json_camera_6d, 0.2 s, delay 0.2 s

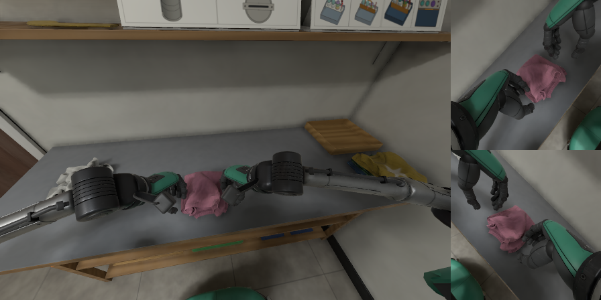R 14 134 440, -14 78 61, -50 -59 63, 29, tips 15 25 124, 21 69 125, 4 69 125, -12 70 121, -28 71 109. L -134 147 425, 12 76 64, -25 65 -72, 29, tips 15 -25 124, 21 -69 126, 4 -69 125, -13 -70 121, -28 -71 109. Base. Head -9 34. Camera 1283, 2 -74 -68
{"right": {"position": [0.014, 0.134, 0.440], "rotation": [-0.852, 0.218, -0.476, -0.503, -0.592, 0.629], "gripper": 0.029, "thumb": [0.015, 0.025, 0.124], "index": [0.021, 0.069, 0.125], "middle": [0.004, 0.069, 0.125], "ring": [-0.012, 0.070, 0.121], "little": [-0.028, 0.071, 0.109]}, "left": {"position": [-0.134, 0.147, 0.425], "rotation": [0.960, 0.078, -0.269, -0.254, 0.646, -0.720], "gripper": 0.029, "thumb": [0.015, -0.025, 0.124], "index": [0.021, -0.069, 0.126], "middle": [0.004, -0.069, 0.125], "ring": [-0.013, -0.070, 0.121], "little": [-0.028, -0.071, 0.109]}, "base": [0.000, 0.000, 0.000], "head": [-0.151, 0.600]}

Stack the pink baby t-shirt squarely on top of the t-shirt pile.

{"right": {"position": [0.023, 0.101, 0.453], "rotation": [-0.852, 0.217, -0.476, -0.503, -0.593, 0.629], "gripper": 0.029, "thumb": [0.015, 0.025, 0.124], "index": [0.021, 0.069, 0.126], "middle": [0.004, 0.069, 0.125], "ring": [-0.012, 0.070, 0.121], "little": [-0.028, 0.071, 0.109]}, "left": {"position": [-0.152, 0.116, 0.435], "rotation": [0.961, 0.084, -0.263, -0.254, 0.644, -0.722], "gripper": 0.029, "thumb": [0.015, -0.024, 0.124], "index": [0.021, -0.069, 0.126], "middle": [0.004, -0.069, 0.126], "ring": [-0.013, -0.070, 0.121], "little": [-0.027, -0.071, 0.109]}, "base": [0.000, 0.000, 0.000], "head": [-0.154, 0.600]}
